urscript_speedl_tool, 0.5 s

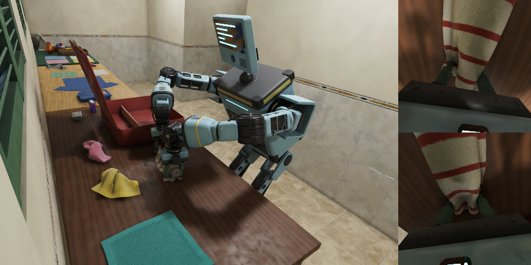R -147 639 1050, 1 100 0, -93 1 -36, 52. L -71 639 845, 1 100 0, 94 -1 35, 52. Base. Camera 654, 3 45 89, 100 -6 0

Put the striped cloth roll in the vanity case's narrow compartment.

speedl(in_tool([0.000, 0.000, 0.000, 0.00, 0.00, 0.00]), a=5) # right
rq_move(158) # right
speedl(in_tool([0.001, 0.000, -0.001, 0.00, 0.00, 0.00]), a=5) # left
rq_move(157) # left
set_base([0.000, 0.000, 0.000])
